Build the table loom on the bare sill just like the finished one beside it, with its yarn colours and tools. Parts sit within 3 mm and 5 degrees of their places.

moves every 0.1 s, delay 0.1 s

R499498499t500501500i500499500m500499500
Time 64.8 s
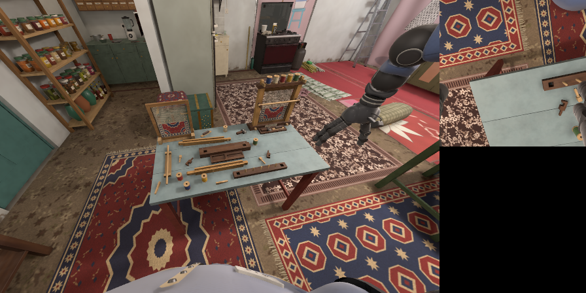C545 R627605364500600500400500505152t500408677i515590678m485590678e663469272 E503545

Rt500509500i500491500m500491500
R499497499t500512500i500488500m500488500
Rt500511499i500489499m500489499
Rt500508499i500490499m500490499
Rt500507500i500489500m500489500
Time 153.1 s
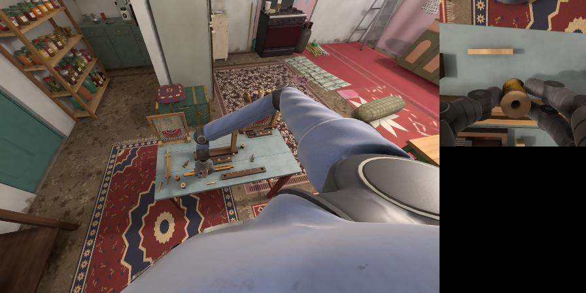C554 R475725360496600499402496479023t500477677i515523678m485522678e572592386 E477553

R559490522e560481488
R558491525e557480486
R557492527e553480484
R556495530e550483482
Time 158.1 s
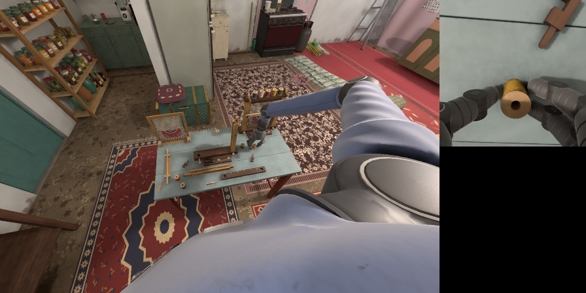C554 R566735425496600499402496479035t500471677i515528678m485529679e626576368 E477553

hold
hold
R500486497500499500500t500495500i500505500m500504499
R500475494500498500500t500490500i500511500m500510499
R502472480500494500500
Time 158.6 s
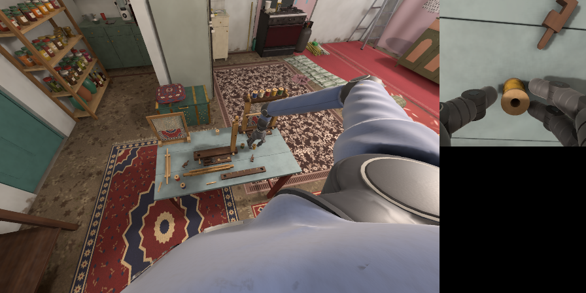C554 R566730424496600499403496477044t500466677i515532678m485532678e629573367 E477553

R500477465500488500500t500494500m500506500
R481485459500482500500
R458492460500478499500e490499508
R441497465500476499500e475502519
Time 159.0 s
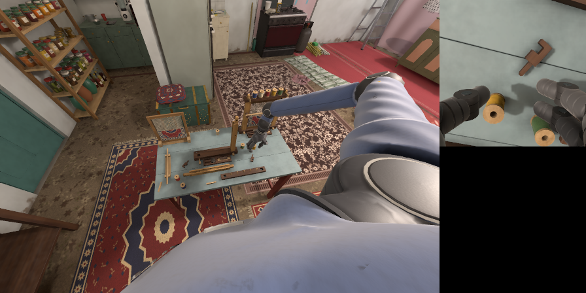C553 R558723409497600499412497453056t500460677i515539678m485538678e632569366 E477553

R436499472500477499500e467506523
R434499474500478500500e461510524
R435499474500479500500e458510524
R436498476500480500500e454510524
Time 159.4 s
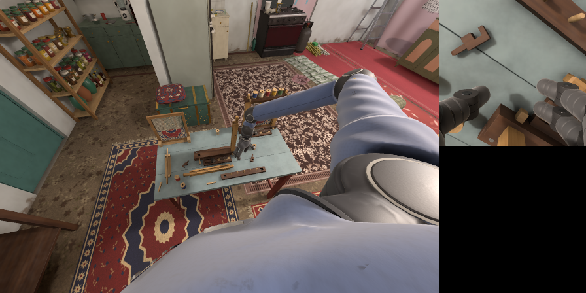C554 R531724396498600499432498426056t500460677i515539678m485538678e617572375 E477553

R434498475500479500500e451510523
R434498476501479500500e446510522
R434499476501479500500e444509520
R434498476500479500500e441508518
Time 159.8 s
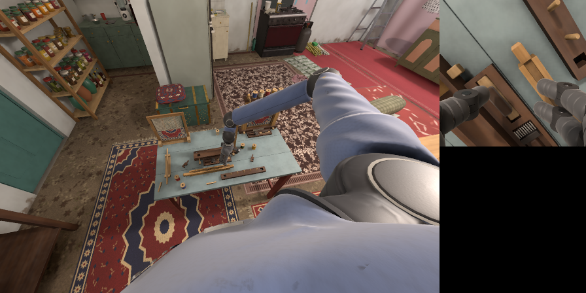C554 R502723386498600500460499408056t500460677i515539678m485538678e592576385 E477553

R435498476500479500500
R435498475500479500500
R435498475500479499500e435506510
R437499476501480499500e434504507
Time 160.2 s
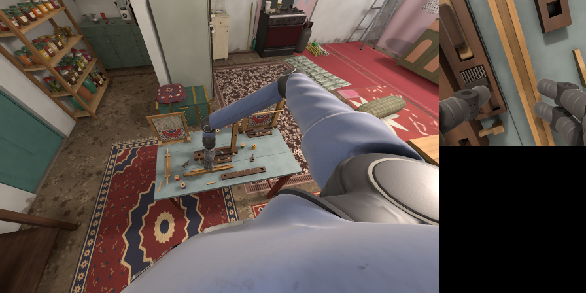C554 R477723377499600499487499401056t500460677i515539678m485538678e572579390 E477553

R439499477501480500500e438504503
R448500480500483500500
R459501484500487500500
R475504490500492500500
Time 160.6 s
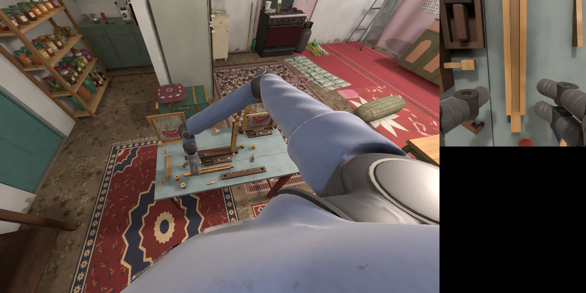C554 R452724367500600500517500401056t500460677i515539678m485538678e540581391 E477553

R488506494500496501500
R495505497
hold
hold
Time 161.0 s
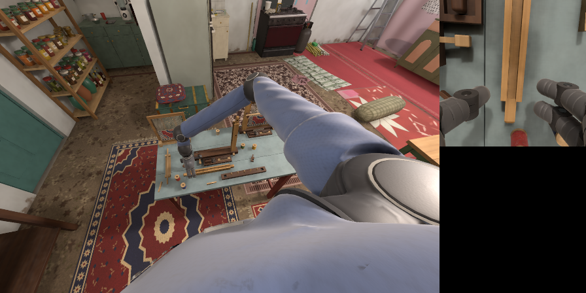C554 R448726366500600500521500402056t500460677i515539678m485538678e537583390 E477553

hold
R501512500501500499500
R502524500
R501526499
